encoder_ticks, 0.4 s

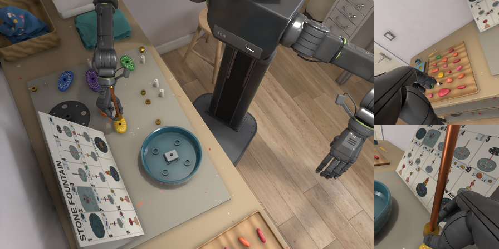R joints 75 67 -96 104 74 -27 51, 537 -226 121, -2 50 -87, 100 5 0, 9, tips 13 24 104, 13 53 105, 6 37 52, -8 36 47, -19 35 43. L joints -59 75 85 126 85 -81 21, 379 424 325, 0 0 -100, -100 0 0, 81, tips 13 10 103, 18 -89 104, 3 -90 105, -11 -90 102, -24 -88 86. Torso joints 741. Base. Camera 884 227 1068, -43 -21 -88, -55 83 7
2904,2810,956,3234,2890,1746,2623,9,13,24,104,13,53,105,6,37,52,-8,36,47,-19,35,43,1378,2905,3020,3480,3018,1128,2292,81,13,10,103,18,-89,104,3,-90,105,-11,-90,102,-24,-88,86,741,0,0,2048

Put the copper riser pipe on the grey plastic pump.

2882,2607,1009,3110,3229,1652,2139,0,16,51,93,19,24,91,6,37,52,-8,36,47,-18,35,43,1379,2905,3021,3480,3019,1128,2292,81,13,10,103,18,-89,104,3,-90,105,-11,-90,102,-24,-88,86,741,0,0,2048
